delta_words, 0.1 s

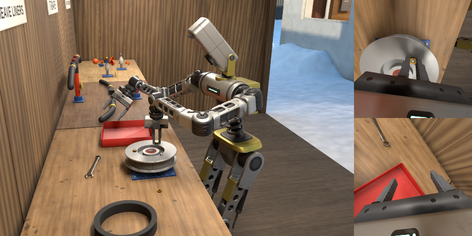R -350 583 1722, -60 71 -37, -80 -54 26, 88. L -94 645 1490, 0 100 0, 100 0 2, 16. Base. Camera 753, 0 33 94, 100 0 0

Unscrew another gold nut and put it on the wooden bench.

R right 0 L right 1 up 1 away 1 tipaway 1 ccw 20 open 15 B500500500
